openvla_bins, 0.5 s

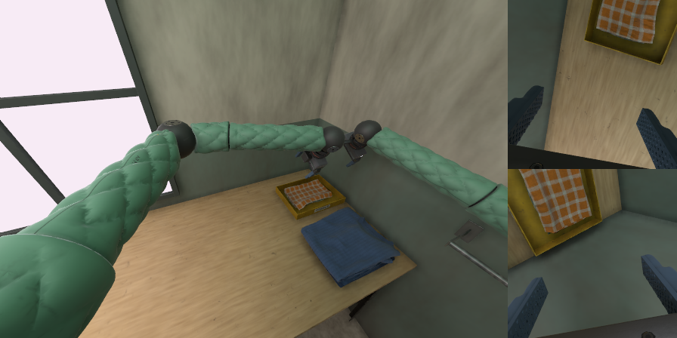R 430 -67 872, 4 33 94, -32 -89 33, 96. L 216 -16 800, -21 41 89, 33 89 -33, 96. Base. Head 8 35. Camera 820, 0 -81 -58

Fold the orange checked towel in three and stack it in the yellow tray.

128 107 111 127 126 128 232 127 108 111 128 131 128 231 128 128 128 128 128
